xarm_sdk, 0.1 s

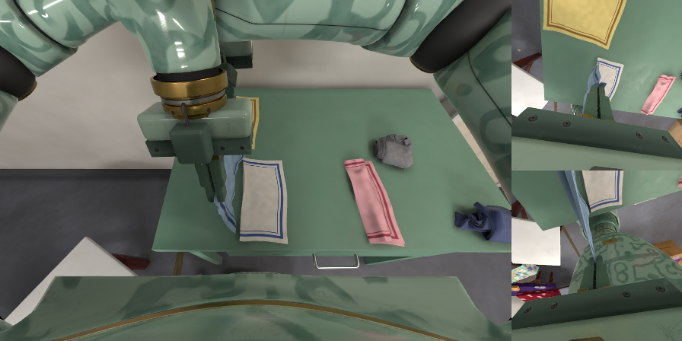R 266 56 1051, -40 -5 -92, -1 -100 6, 2. L 476 56 1036, -2 -7 -100, 0 -100 7, 2. Base. Head 0 60. Camera 155 1 1303, 50 0 -87, 0 -100 0
right.set_servo_cartesian([265.6, 56.1, 1051.2, 176.2, 23.3, -1.9])
right.set_gripper_position(15)
left.set_servo_cartesian([476.4, 56.5, 1035.7, 176.1, 1.0, -0.2])
left.set_gripper_position(12)
base.move(0.0, 0.0, 0.0)
head.move(0.1, 60.0)

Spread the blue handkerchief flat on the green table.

right.set_servo_cartesian([258.4, 46.2, 1040.7, 178.8, 23.9, -0.4])
right.set_gripper_position(0)
left.set_servo_cartesian([470.3, 47.3, 1024.2, 178.7, 0.5, -0.3])
left.set_gripper_position(0)
base.move(0.0, 0.1, 0.0)
